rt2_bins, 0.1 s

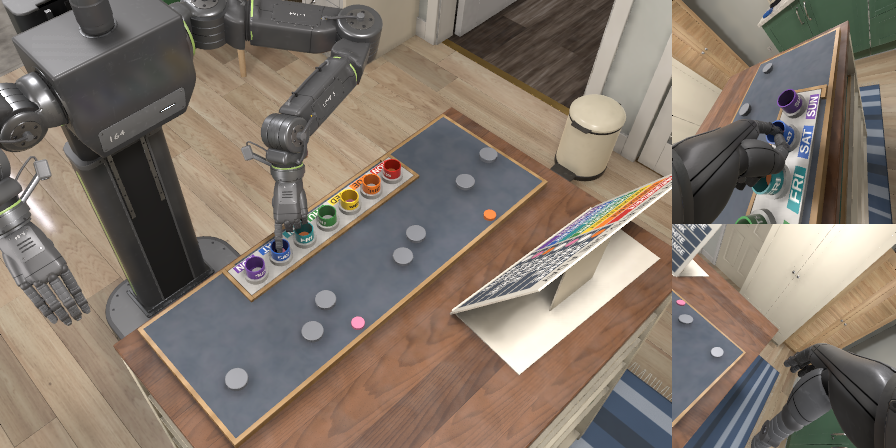R 472 -318 311, 0 0 -100, 100 0 0, 81, tips 13 -10 103, 18 89 104, 3 90 105, -11 90 102, -24 88 86. L 431 96 54, -10 10 -99, -74 66 14, 0, tips 27 -65 79, 24 -92 102, 5 -33 54, -8 -32 49, -18 -32 46. Camera 1142 -370 1106, -48 40 -78, 67 74 -3

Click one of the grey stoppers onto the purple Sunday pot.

0 128 128 128 128 128 128 0 128 128 128 128 128 128 128 128 128 128 128 128 128 128 128 128 128 128 128 128 128 255 128 128 128 128 128 128 128 128 128 128 128 128 128 128 128
